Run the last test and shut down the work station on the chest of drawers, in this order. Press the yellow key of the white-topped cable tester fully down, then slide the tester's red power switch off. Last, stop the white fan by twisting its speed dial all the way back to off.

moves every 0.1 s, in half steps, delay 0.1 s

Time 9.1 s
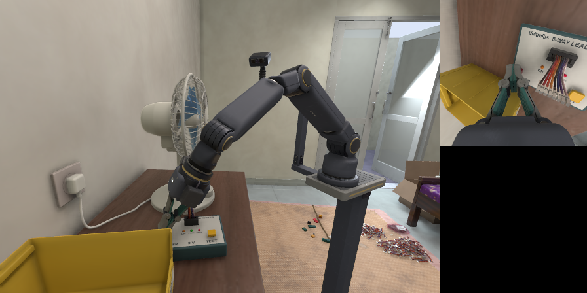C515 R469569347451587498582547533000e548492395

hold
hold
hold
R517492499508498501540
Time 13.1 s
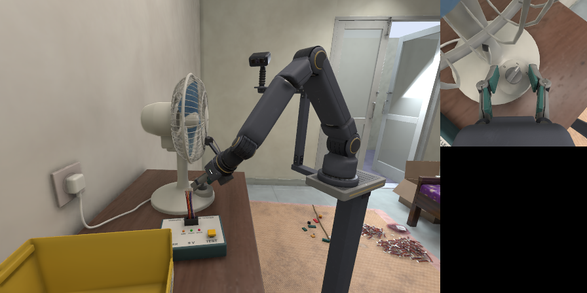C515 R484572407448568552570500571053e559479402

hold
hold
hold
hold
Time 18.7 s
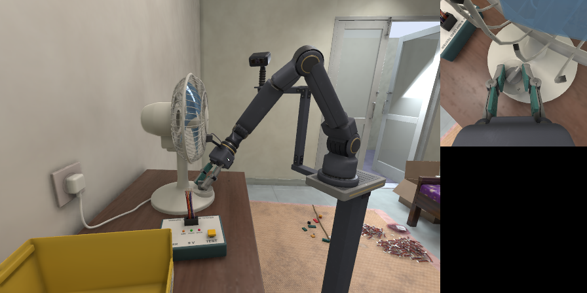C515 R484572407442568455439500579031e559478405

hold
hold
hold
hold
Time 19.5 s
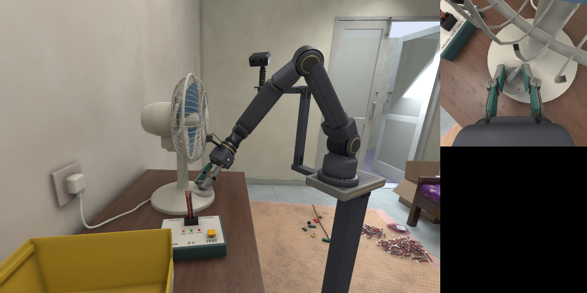C515 R484572407442568455439500579031e559478405

hold
hold
hold
hold
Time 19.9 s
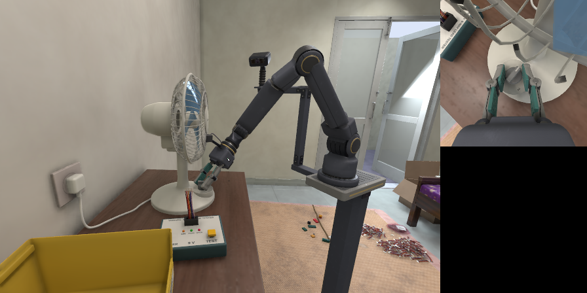C515 R484572407442568455439500579031e559478405

hold
R500500503500498500500
R500500503500492500500
R500500503500488500500
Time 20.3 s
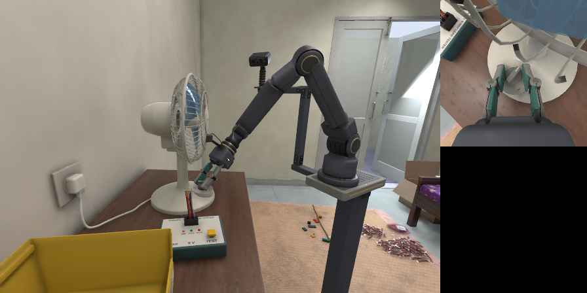C515 R484572407442568455439500579031e559478405

hold
hold
hold
R500500503502498499531
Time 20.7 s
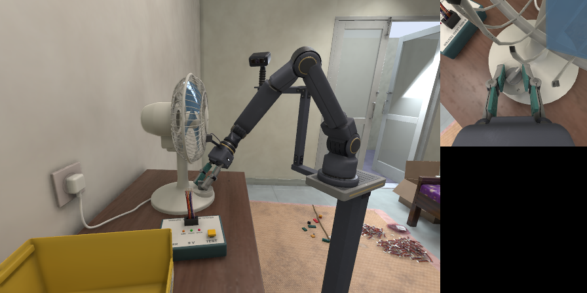C515 R484572407444568452435500576031e558479406

hold
hold
hold
hold
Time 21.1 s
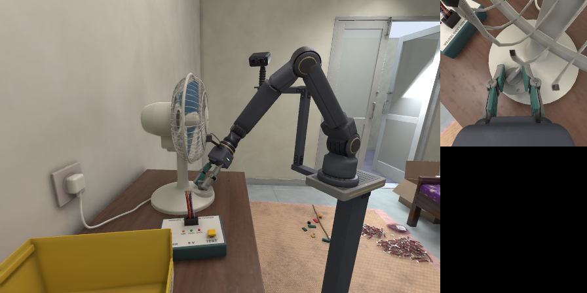C515 R484572407445568452435500576032e558479406

hold
hold
hold
R504498502
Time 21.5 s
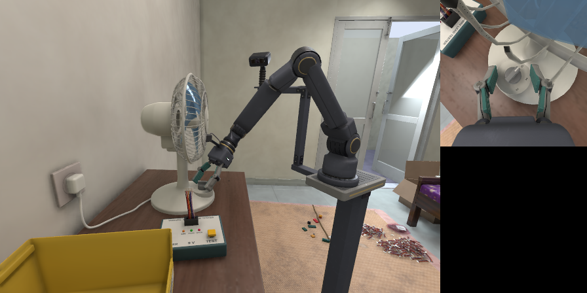C515 R484572408445568452434500575062e558479406

R516488508
R529474518
R543458527
R553452533
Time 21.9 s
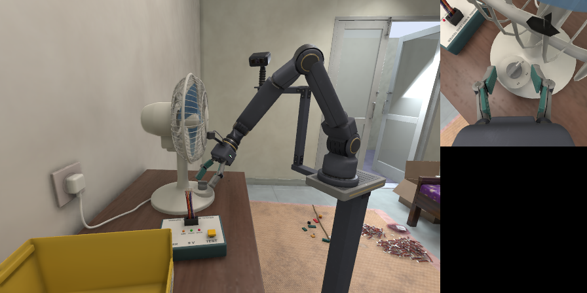C515 R488569410445568452434500575062e561476408

R549458531
R537468522
R520484510
R505496504
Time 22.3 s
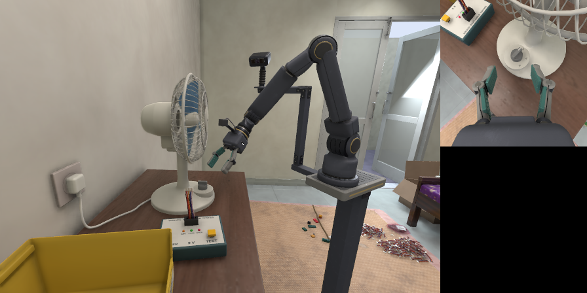C515 R498560416445568452434500576062e573468414

hold
hold
hold
hold
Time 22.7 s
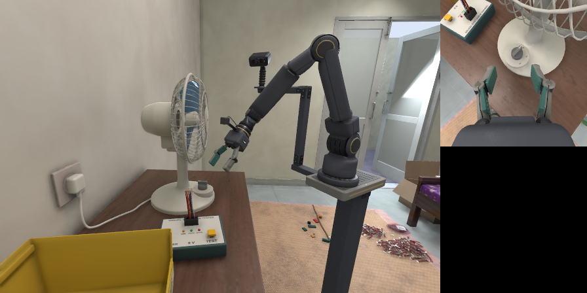C515 R498560416445568452434500575062e574468414

hold
hold
hold
hold
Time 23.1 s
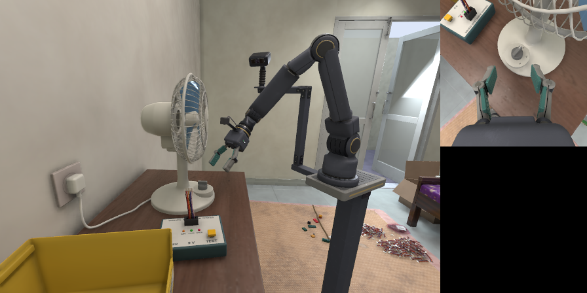C515 R498560416445568452434500575062e574468414

hold
hold
hold
hold
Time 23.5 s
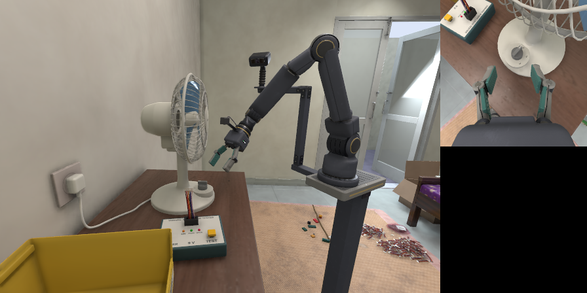C515 R498560416445568452434500575062e574468414

hold
hold
hold
hold
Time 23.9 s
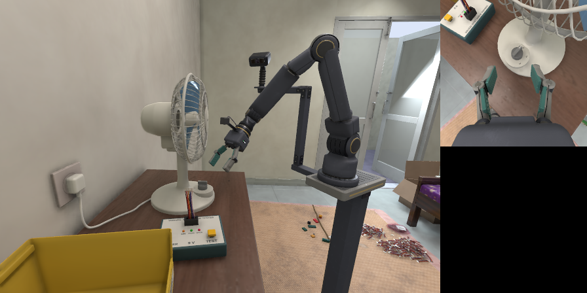C515 R498560416445568452434500575062e574468414

done
